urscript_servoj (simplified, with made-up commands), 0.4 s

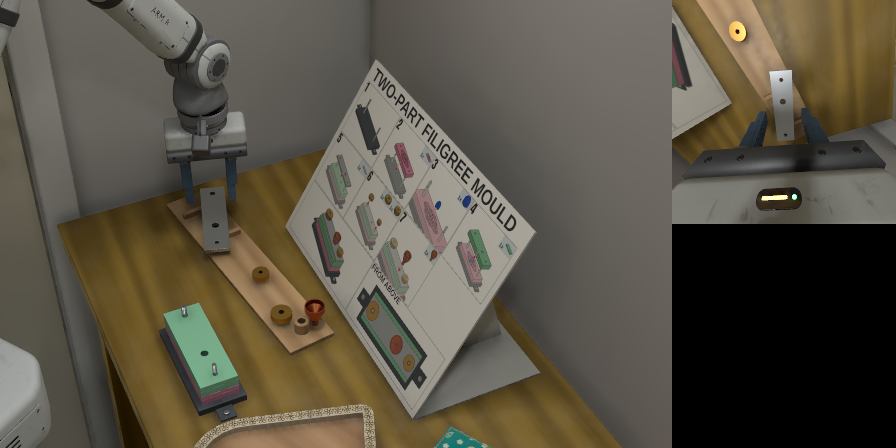R joints 8 33 111 -1 37 -47, 551 -67 83, -1 -1 -100, -65 76 0, 49. Torso joints 475. Base. Camera -438 -881 1093, 65 40 -65, 52 -86 0
servoj([0.1320, 0.5676, 1.9391, -0.0140, 0.6407, -0.8238])
rq_move(142)
set_torso([0.475])
set_base([0.000, 0.000, 0.0000])

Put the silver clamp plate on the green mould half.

servoj([0.1152, 0.6400, 1.9101, -0.0069, 0.5874, -0.7967])
